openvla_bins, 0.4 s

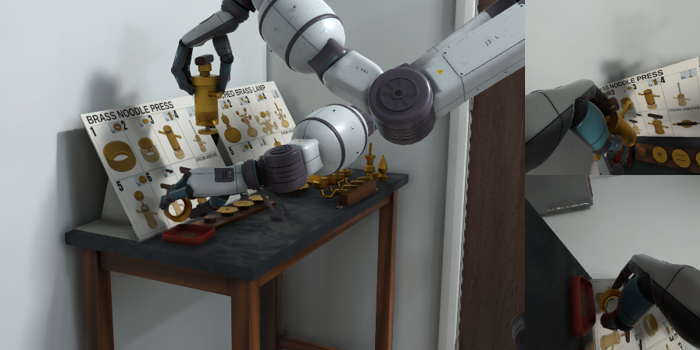R -182 70 1587, -65 45 61, -75 -29 -59, 36, tips 22 17 153, 22 90 154, 9 56 79. L -130 -199 1629, 0 98 22, 100 1 -6, 43, tips 22 -22 153, 30 -87 155, 6 -85 155. Camera 480, 0 -98 -22

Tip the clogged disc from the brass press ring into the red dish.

135 119 128 74 147 119 43 128 128 128 128 128 128 128 128 128 128 128 128 128 128 128 61 128 128 128 128 128 128 128 128 128
